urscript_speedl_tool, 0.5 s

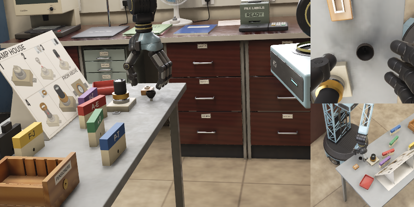R -62 462 1783, 0 100 -1, 92 0 -38, 84, tips 0 -54 176, 30 52 178, 0 53 178, -30 52 178. Camera 1337, -2 29 96, 100 8 0

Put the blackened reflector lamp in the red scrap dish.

speedl(in_tool([0.004, 0.002, 0.060, 0.01, 0.01, -0.02]), a=5)
rq_move(160)
set_thumb([0.000, 0.029, 0.000])
set_index([0.000, -0.030, 0.000])
set_middle([0.000, -0.029, 0.000])
set_ring([0.000, -0.029, -0.001])
